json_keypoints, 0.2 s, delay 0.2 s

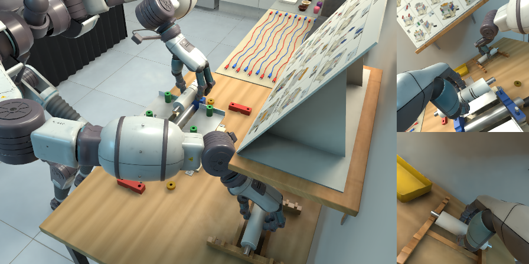R 1050 -212 846, 0 0 -100, 100 6 0, 33, tips 21 31 153, 33 85 155, 9 85 154. L 738 8 1012, 4 0 -100, -100 1 -4, 33, tips 21 -31 153, 34 -85 155, 9 -85 154. Base. Camera 1121 -716 1607, -32 65 -68, 89 45 1
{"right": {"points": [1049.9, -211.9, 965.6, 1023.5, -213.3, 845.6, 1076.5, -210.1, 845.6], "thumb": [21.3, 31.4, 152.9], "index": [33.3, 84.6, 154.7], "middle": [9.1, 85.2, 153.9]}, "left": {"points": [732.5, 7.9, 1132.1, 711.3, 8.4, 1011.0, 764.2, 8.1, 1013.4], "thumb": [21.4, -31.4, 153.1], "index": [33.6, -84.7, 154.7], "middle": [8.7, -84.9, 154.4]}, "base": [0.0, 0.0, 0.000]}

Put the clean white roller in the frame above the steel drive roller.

{"right": {"points": [992.6, -177.5, 1019.3, 973.8, -178.3, 899.2, 1012.0, -176.4, 899.4], "thumb": [24.4, 61.7, 143.7], "index": [31.5, 68.3, 150.3], "middle": [7.8, 72.0, 149.6]}, "left": {"points": [788.8, 30.5, 1113.4, 784.6, 30.6, 991.9, 822.6, 29.7, 996.6], "thumb": [24.5, -62.8, 142.7], "index": [31.6, -67.7, 149.9], "middle": [7.9, -69.3, 148.4]}, "base": [0.1, 0.1, 0.000]}
